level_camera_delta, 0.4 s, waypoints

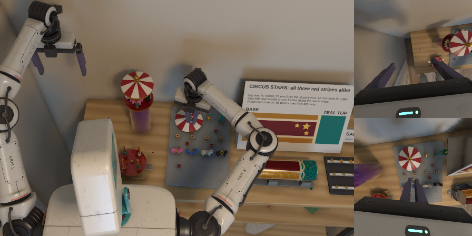R 90 1336 785, 1 100 1, 95 0 -31, 12. L -349 1086 818, 0 100 0, 100 0 -2, 128. Base. Camera 1483, 2 86 51, 100 -3 0

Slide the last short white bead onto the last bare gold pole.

R377498423499500501488 L500500500 B500500500
